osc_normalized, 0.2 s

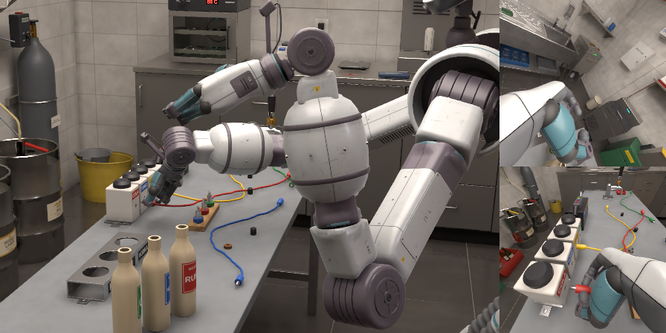R 937 80 851, 44 27 -86, 12 -96 -24, 3, tips 24 40 133, 27 71 135, 9 56 79. L 477 661 1304, 90 -20 -40, -10 -96 27, 20, tips 24 -30 133, 25 -87 135, 9 -54 93. Base. Camera -229 1807 1586, 42 -86 -28, -89 -45 1

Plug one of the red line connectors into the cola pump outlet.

[0.011, 0.004, -0.047, 0.000, 0.000, 0.000, 1.00, 0.000, 0.000, 0.000, 0.000, 0.000, 0.000, 0.000, 0.000, 0.000, 0.000, 0.000, 0.000, 0.000, 0.000, 0.000, 0.66, 0.000, 0.000, 0.000, 0.000, 0.000, 0.000, 0.000, 0.000, 0.000, 0.000, 0.000, 0.000]
